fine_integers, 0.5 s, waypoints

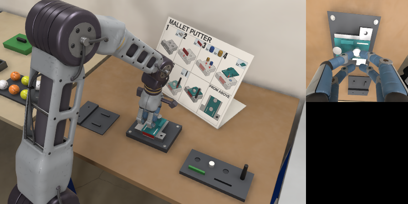R 761 -33 75, -1 14 -99, -99 -11 -1, 13, tips 19 -15 146, 18 14 146, -18 12 145, -18 -12 145. Base. Camera 108 -421 842, 65 36 -67, 48 -88 -1
76052,-3323,7547,-22647,20308,1484,1257,1867,-1492,14579,1842,1365,14576,-1842,1225,14546,-1842,-1235,14549,0,0,0

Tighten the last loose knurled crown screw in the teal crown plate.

74681,-4371,7594,-30677,5486,2045,2162,1830,-1863,14624,1842,1865,14676,-1842,1817,14648,-1842,-1827,14650,-3,-13,-1
